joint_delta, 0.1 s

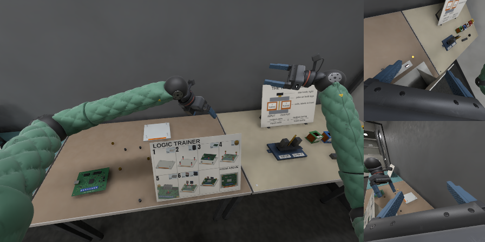R joints 26 42 1 105 -71 63 -57, 793 -370 477, 46 89 -7, 87 -43 23, 110. L joints 66 34 -70 120 -113 68 49, 680 -77 326, 24 -57 -79, -57 -74 36, 110. Torso joints 801. Base. Camera 147 0 767, 74 3 -67, 4 -100 0

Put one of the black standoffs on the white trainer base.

R501500500500500500501500 L546502435496482507542500 T499 B500500500
